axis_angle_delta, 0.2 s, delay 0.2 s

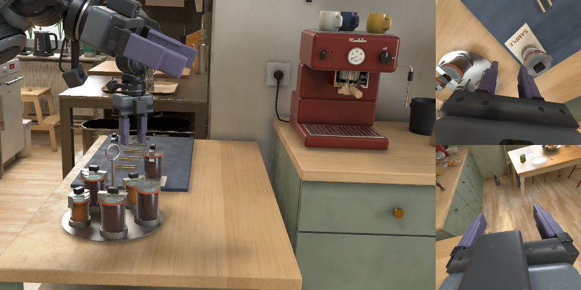R 526 -291 1227, 93 -9 -36, -10 -100 0, 94. L 369 313 945, 0 0 -100, 80 61 -1, 40. Base. Camera 563 -953 1302, 2 96 -28, 100 -1 4

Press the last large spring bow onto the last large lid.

right position: 0.0 0.0 0.0; rotation: -0.51 0.02 -0.86 0.1
left position: -4.5 9.3 -0.4; rotation: 0.01 0.01 1.00 13.3
base: 0.0 0.0 0.0
